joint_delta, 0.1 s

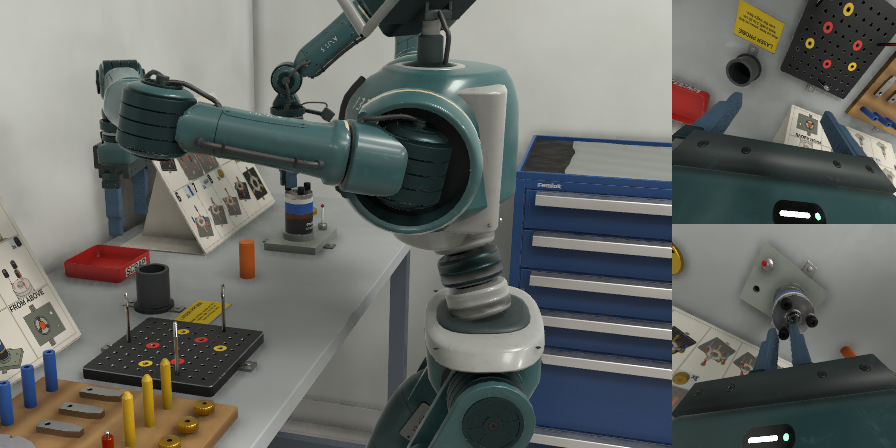R joints -1 132 -28 118 -57 50 149, 309 -458 135, -1 0 -100, -60 80 1, 17. L joints 102 15 -94 82 -79 91 -113, 483 21 188, 0 0 -100, 0 100 0, 110. Torso joints 402. Base. Camera 28 1324 570, 10 -95 -28, -99 -10 1

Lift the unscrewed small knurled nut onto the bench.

R500500500500500500500483
